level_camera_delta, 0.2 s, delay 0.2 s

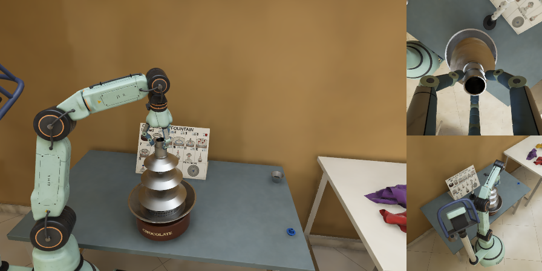R -149 485 853, -2 99 12, 100 1 9, 46, tips 0 -30 146, 26 16 146, -27 17 147. Base. Camera 913, 2 47 88, 100 -4 0

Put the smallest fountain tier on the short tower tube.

R500496500500500500508t500494500i506502500m495502500 B500500500
